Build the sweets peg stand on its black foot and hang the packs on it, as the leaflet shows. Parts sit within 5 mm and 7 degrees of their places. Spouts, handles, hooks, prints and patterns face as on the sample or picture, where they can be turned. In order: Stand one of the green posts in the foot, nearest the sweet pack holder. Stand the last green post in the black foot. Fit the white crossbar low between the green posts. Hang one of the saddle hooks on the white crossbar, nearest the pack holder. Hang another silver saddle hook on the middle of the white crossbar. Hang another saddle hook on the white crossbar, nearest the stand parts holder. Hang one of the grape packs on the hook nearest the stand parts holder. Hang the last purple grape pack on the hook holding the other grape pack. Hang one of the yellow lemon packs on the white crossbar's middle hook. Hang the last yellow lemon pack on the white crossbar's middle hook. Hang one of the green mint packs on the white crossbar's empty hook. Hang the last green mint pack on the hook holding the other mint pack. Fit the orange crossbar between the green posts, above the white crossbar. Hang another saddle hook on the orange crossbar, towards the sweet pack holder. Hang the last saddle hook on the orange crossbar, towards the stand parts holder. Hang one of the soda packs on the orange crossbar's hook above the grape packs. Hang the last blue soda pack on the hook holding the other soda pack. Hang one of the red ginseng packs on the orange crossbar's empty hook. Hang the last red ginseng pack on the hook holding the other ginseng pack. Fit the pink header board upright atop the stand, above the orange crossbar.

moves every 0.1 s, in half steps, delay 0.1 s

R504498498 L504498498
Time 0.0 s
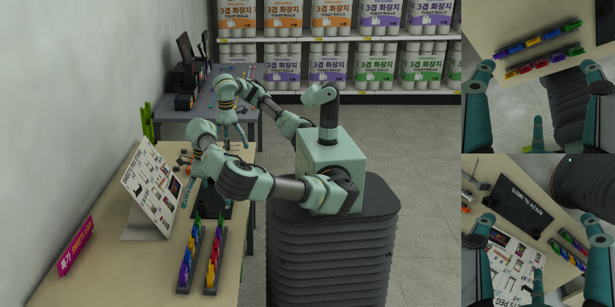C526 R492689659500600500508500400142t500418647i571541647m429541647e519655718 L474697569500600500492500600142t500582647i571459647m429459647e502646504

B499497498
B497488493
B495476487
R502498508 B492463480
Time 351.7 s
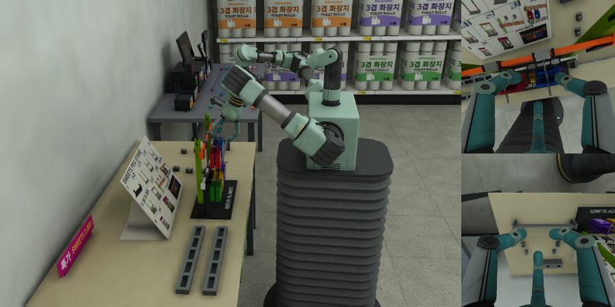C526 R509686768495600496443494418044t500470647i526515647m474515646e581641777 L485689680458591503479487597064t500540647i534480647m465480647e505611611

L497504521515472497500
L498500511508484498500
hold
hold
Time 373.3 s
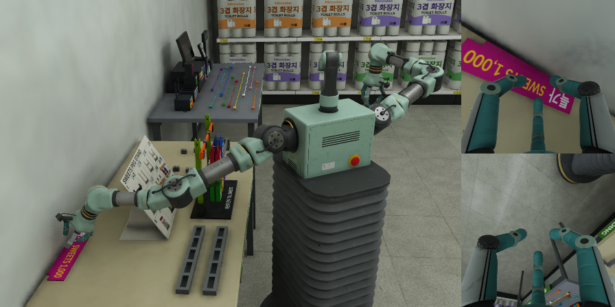C526 R660686754494600503401494509044t500470647i526515647m474515646e703641696 L346749584439578511432441543044t500530646i526485646m474485647e452694572

L490520501529456505500
L491516499527460506500
L496514500521468503500
L496510500517474503500
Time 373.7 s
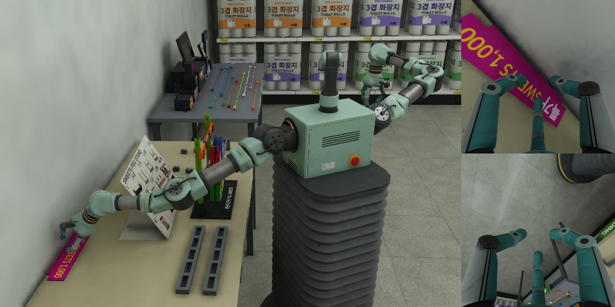C526 R660686754494600502401494509044t500470647i526515647m474515646e703641696 L344752584435575509427434518045t500530646i526485647m474485647e452697574

hold
hold
L503498499502498501500
hold
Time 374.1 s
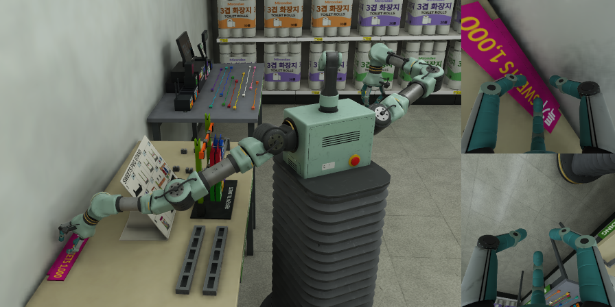C526 R660686754494600502401494509044t500470647i526515647m474515646e703641696 L343753584433574507426433508045t500530646i526485647m474485647e452699576

hold
hold
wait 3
L502506497
L502514492499500502500
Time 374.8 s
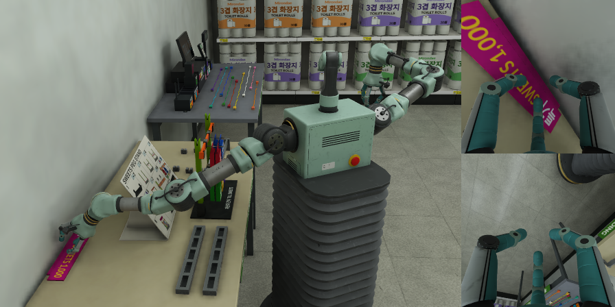C526 R660686754494600502401494509044t500470647i526515647m474515646e703641696 L344753584433574507426433508045t500530646i526485647m474485647e452699575

L502522492501500503500
L504522493
L505520491e504498498
L508512486e502502492
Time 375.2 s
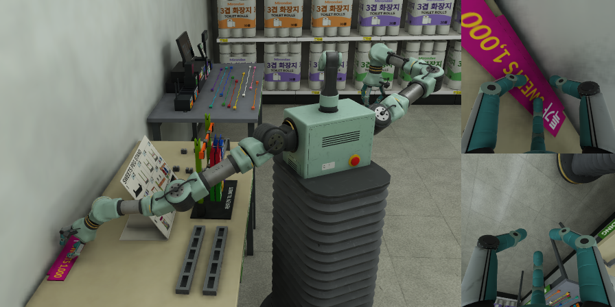C526 R660686754494600502401494509044t500470647i526515647m474515646e703641696 L344757583432573507427432508045t500530646i526485647m474485647e452700576

L513506477e509502477
L520504465i500499500m501499500
L523504460i500498500
L526502455
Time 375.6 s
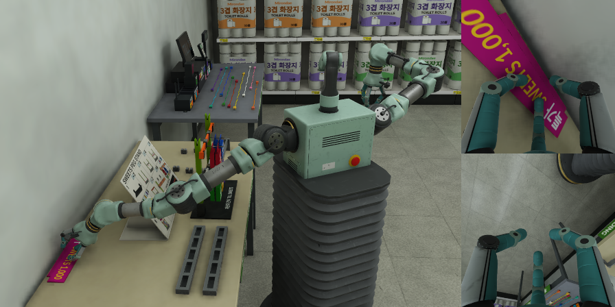C526 R661686755494600502401494509044t500470647i526515647m474515646e703641696 L346758579432573507427432508043t500530646i526487646m473487646e455700571

L526502455i500497501m501497501
L526502455i500496501
L526502455
L528502456m501496501
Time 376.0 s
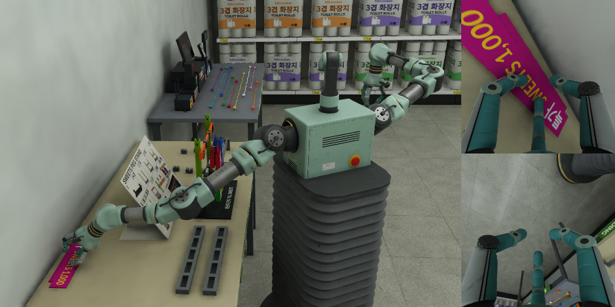C526 R661686754494600502401494509044t500470647i526515647m474515646e703641696 L350758572432573507427432508043t500530646i525487646m474487647e459701563

L529504454i501496501
L529504454m501496500
L529504454i501495500m501495500
L532504456
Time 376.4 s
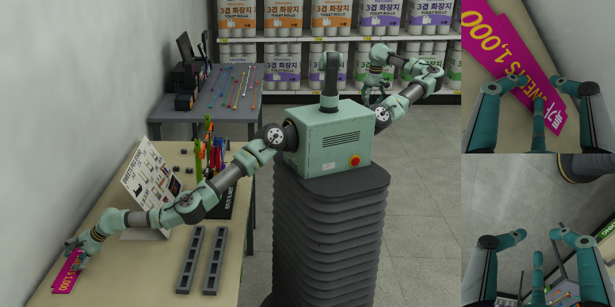C526 R661686755494600502401494509044t500470647i526515647m474515646e703641696 L354758566432573507427432508043t500530646i525486646m474486647e462701558

L538504462i501495501
L544504468e545516459
L553504475e551518456
L558506480i501495501e555518453
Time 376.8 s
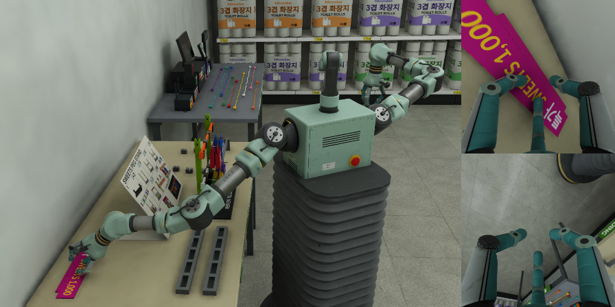C526 R661686755494600502401494509044t500470647i526515647m474515646e703641696 L361758561432573507427432508044t500530646i526486646m474485646e470703550

L562506485m500495501e557514452
L563504488
L564504489
L562504489i501495501
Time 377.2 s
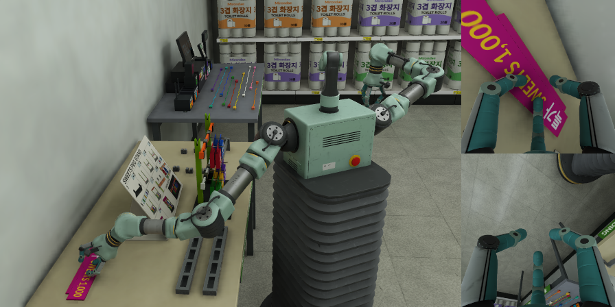C526 R661686755494600502401494509044t500470647i526515647m474515646e703641696 L371758559432573507427432508044t500530646i526485646m475485646e479704542

L562504489e553502461
L562506489e549490459
L562506489e548480456
L562506489e546474457
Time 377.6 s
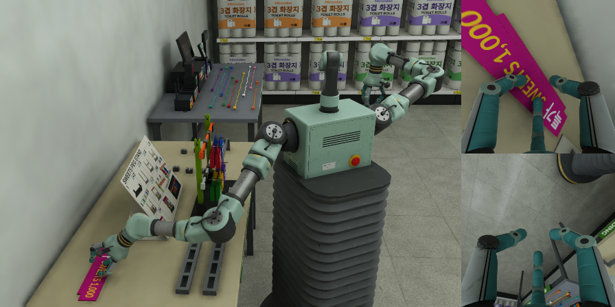C526 R661686755494600502401494509044t500470647i526515647m474515646e703641696 L380758558432573507428432508044t500530646i526485646m475485647e486704537

L562506489m499496501e545472459
L562506489e543472462
L553506492e537474468
L543504493e527478477
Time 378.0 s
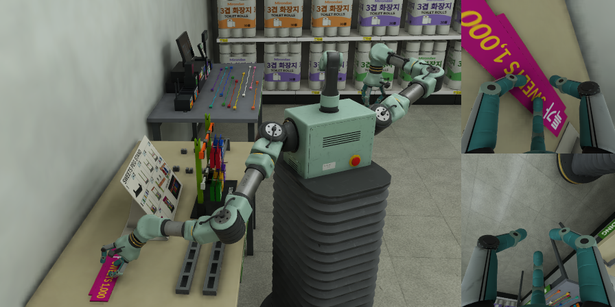C526 R661686755494600502401494509044t500470647i526515647m474515646e703641697 L391758557432573507428431508044t500530646i526485647m475485647e495699529

L526504494m498495501e518486485
Le508494493
hold
hold
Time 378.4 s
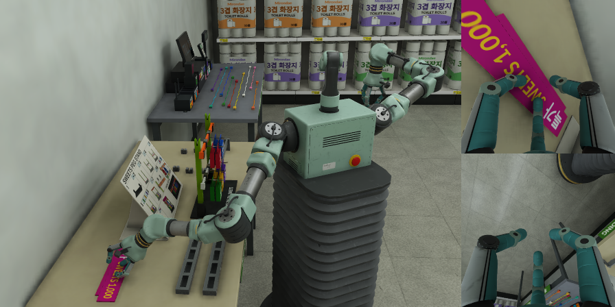C526 R661686755494600502401494509044t500470647i526515647m474515646e703641697 L394758557432573507428432508044t500530646i526485647m475485647e497697527

L502496497501498498500e498490496
L502484497501494498500e492478493
L501470498504482493500e483464493
L498460499508472491500i501498501m498499500e472454496
L497452501510462487500i500503500m500503500e464442498
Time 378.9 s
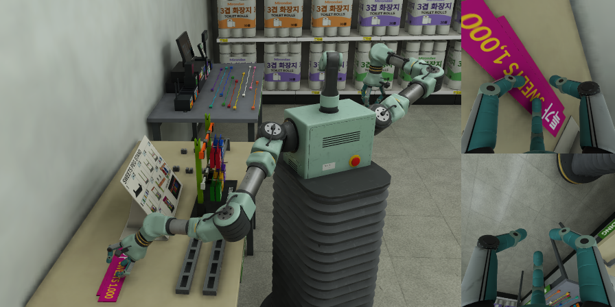C526 R660686754494600502401494509044t500470647i526515647m474515646e703641697 L394755556433574505426433503048t500530646i527481647m473481647e495692526

L499452502512460486500i499504499m501504499e461438500
L499458502509464489500e465442501
L500468500508474491500e471452502
L500480500505484496500
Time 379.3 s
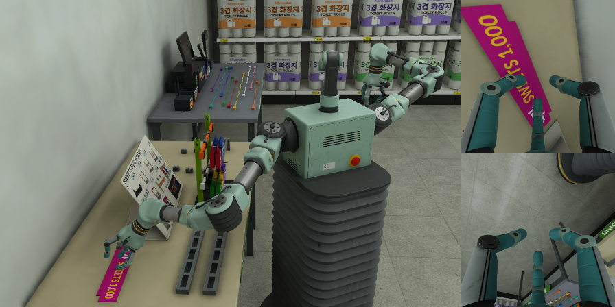C526 R660686755494600502401494509044t500470647i526515647m474515646e703641697 L394749556438578496423438484045t500530646i526484647m474484647e490685526

hold
hold
L501498498500500500500
hold
